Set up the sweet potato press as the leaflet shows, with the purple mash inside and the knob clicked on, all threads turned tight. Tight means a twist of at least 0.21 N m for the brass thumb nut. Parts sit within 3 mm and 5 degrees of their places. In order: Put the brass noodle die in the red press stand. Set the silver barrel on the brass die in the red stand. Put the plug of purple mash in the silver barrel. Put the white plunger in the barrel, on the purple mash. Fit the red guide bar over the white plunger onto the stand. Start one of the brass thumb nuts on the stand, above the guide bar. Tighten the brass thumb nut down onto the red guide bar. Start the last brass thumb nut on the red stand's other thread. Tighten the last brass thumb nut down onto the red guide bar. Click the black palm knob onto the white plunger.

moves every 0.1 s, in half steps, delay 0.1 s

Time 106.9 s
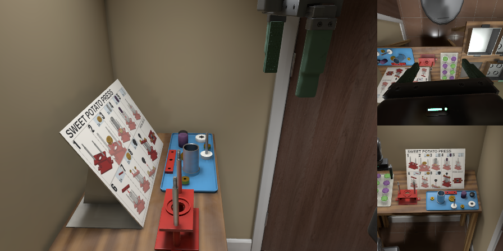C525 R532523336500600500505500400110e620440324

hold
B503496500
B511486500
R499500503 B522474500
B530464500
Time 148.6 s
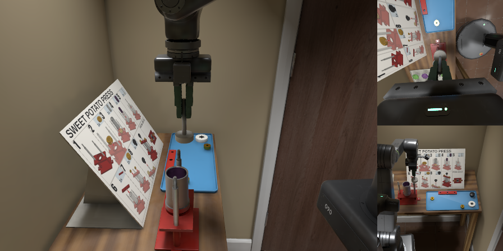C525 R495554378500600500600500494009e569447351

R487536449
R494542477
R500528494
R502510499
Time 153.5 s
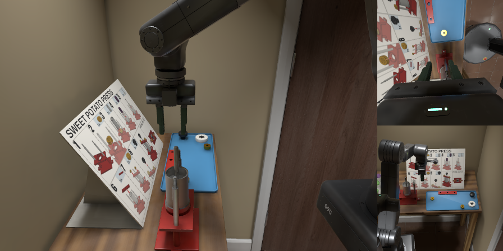C525 R488573396500600500600500495042e553455360

R490546601
R491550598
R492556594
R492564587
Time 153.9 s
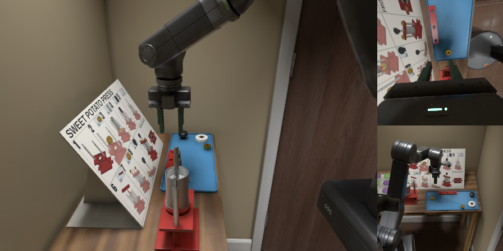C525 R486584418500600500600500495042e544465373

R493574578
R494584570500498500500
R495592554
R496594537
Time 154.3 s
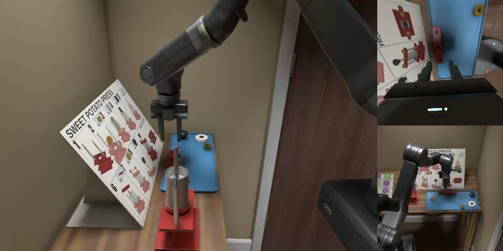C525 R484600434501600499600499496042e535478386

R498580520
R501558508
R503530501
hold
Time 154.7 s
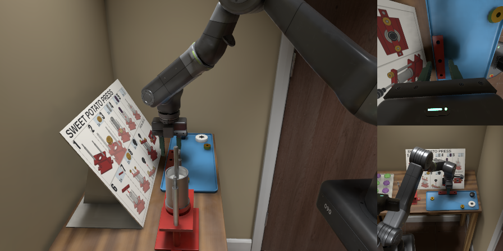C525 R484616439501600500600499496042e529490392

hold
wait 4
R501496497
hold
R501498497
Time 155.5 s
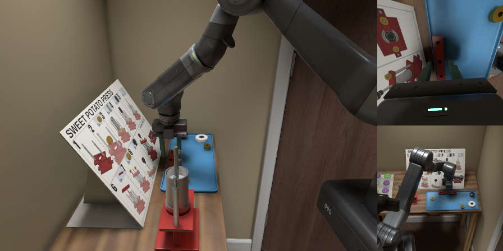C525 R484616439500600500600500496042e528491393

hold
hold
R505510496
R507520496
R511520496
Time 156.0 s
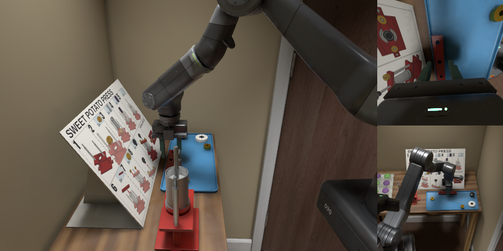C525 R484618438500600500600500496042e528491393

R512510498
R516504499
R520500497
R522498497
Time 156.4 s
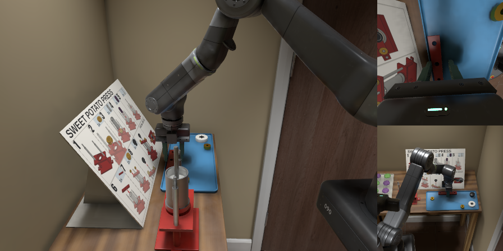C525 R487620438500600500600500496042e528492394

R520498497
R518496498
R516494497
R504488499
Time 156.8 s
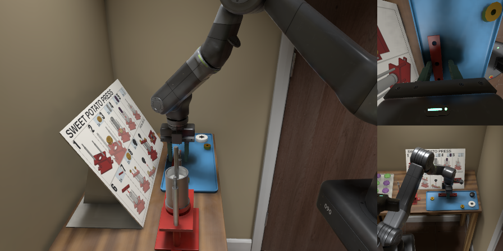C525 R490620438500600500600500496042e530490394

R491484499
R491486499
hold
hold
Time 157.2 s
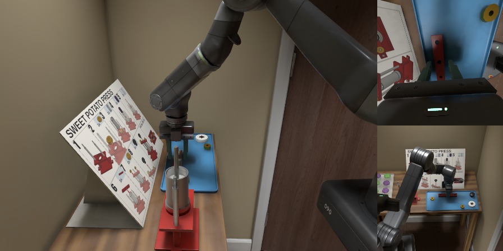C525 R489618438500600500600500496042e530489393

hold
R499506498500502500493
R497514499
R497518499
R500516500
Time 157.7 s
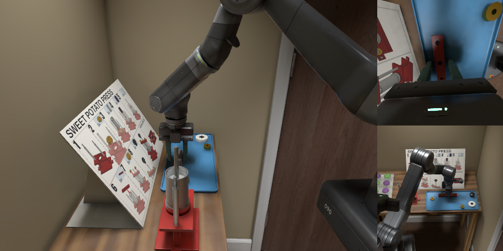C525 R489620438501600500600499495041e529490394

R502510499
hold
hold
R501498497501500502494
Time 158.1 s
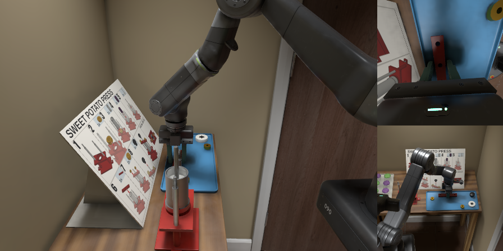C525 R489622438500600500600500495035e529492394

hold
R501498497500500500494
hold
R502498499500500500494
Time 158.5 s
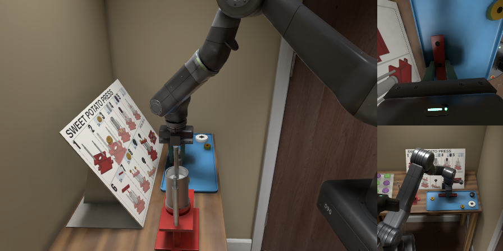C525 R489622438500600500600500495026e529492394

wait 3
R501472497
R501442497
R501412497
R502396499
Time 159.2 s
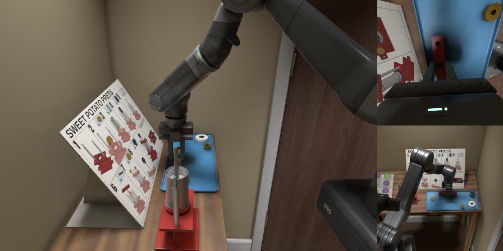C525 R489617438500600500600500495025e531488393

R501386497
R502386493
R501390478
R500396462
